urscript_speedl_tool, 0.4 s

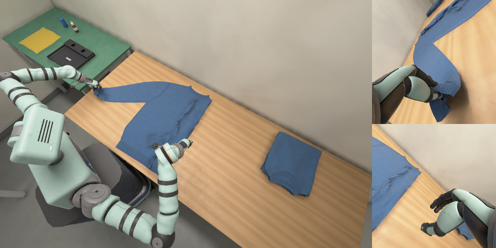R -5 766 233, 0 100 0, 69 0 72, 36, tips 12 15 104, 17 64 105, 3 63 105. L -625 986 736, 0 100 0, -100 0 -8, 0, tips 13 -32 105, 18 -43 106, 3 -40 105. Base. Camera 1048, 1 90 43, 100 -1 0

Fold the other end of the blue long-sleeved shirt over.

speedl(in_tool([0.000, 0.000, 0.000, 0.00, 0.00, 0.00]), a=5) # right
rq_move(141) # right
set_thumb([0.000, 0.000, 0.000]) # right
set_index([0.000, 0.000, 0.000]) # right
set_middle([0.000, 0.000, 0.000]) # right
speedl(in_tool([0.042, -0.050, -0.109, -0.01, 0.00, 0.13]), a=5) # left
rq_move(255) # left
set_thumb([0.000, 0.000, 0.000]) # left
set_index([0.000, 0.000, 0.000]) # left
set_middle([0.000, 0.000, 0.000]) # left
set_base([0.000, 0.000, 0.000])
